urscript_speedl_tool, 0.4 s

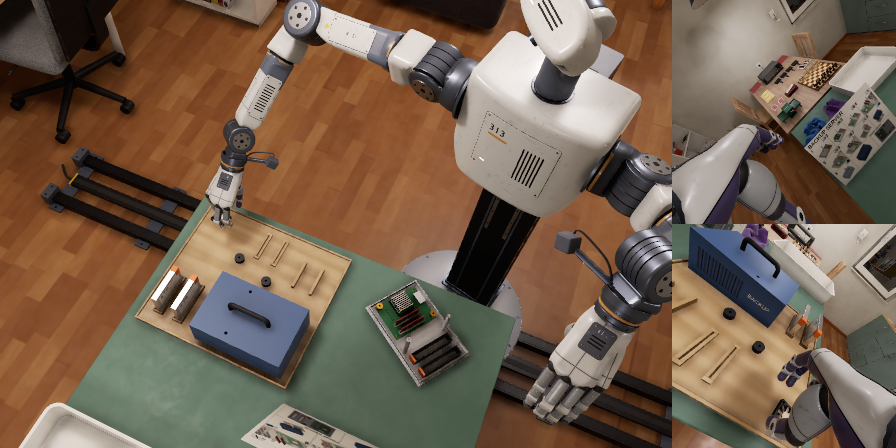R -235 1416 877, 1 100 0, -43 0 -90, 47, tips 15 16 124, 24 78 125, 6 78 125, -10 40 66, -21 39 60. L 336 884 285, 0 100 0, 62 0 79, 96, tips 15 12 123, 21 -106 124, 4 -106 125, -13 -107 122, -28 -104 102. Base. Camera 1487, 2 86 51, 100 -3 0

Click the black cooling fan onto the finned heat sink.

speedl(in_tool([-0.094, 0.002, 0.031, 0.00, -0.01, 0.48]), a=5) # right
rq_move(130) # right
set_thumb([0.000, 0.000, 0.000]) # right
set_index([0.000, 0.000, 0.000]) # right
set_middle([0.000, 0.000, 0.000]) # right
set_ring([0.000, 0.000, 0.000]) # right
set_little([0.000, 0.000, 0.000]) # right
speedl(in_tool([0.000, 0.000, 0.000, 0.00, 0.00, 0.00]), a=5) # left
rq_move(0) # left
set_thumb([0.000, 0.000, 0.000]) # left
set_index([0.000, 0.000, 0.000]) # left
set_middle([0.000, 0.000, 0.000]) # left
set_ring([0.000, 0.000, 0.000]) # left
set_little([0.000, 0.000, 0.000]) # left
set_base([0.000, 0.000, 0.000])
